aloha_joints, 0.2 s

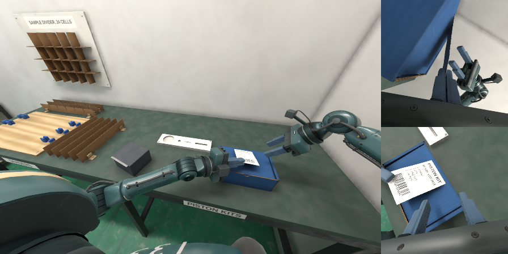R joints 72 40 -67 83 -83 71 -43, 562 -125 137, 14 57 -81, 98 -18 4, 54. L joints 24 31 -48 117 31 -25 -66, 468 -25 120, 60 -79 -16, 31 4 95, 0. Torso joints 405. Base. Head 22 36. Camera 111 33 499, 76 30 -58, 37 -93 0
[0.411, 0.542, -0.840, 2.034, 0.547, -0.439, -1.155, 0.00, 1.259, 0.696, -1.161, 1.442, -1.449, 1.248, -0.755, 0.49, 0.405, 0.000, 0.000, 0.000, 0.380, 0.620]

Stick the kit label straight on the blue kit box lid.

[0.408, 0.540, -0.843, 2.030, 0.544, -0.433, -1.157, 0.00, 1.259, 0.696, -1.161, 1.442, -1.449, 1.248, -0.755, 0.49, 0.405, 0.000, 0.000, 0.000, 0.380, 0.620]
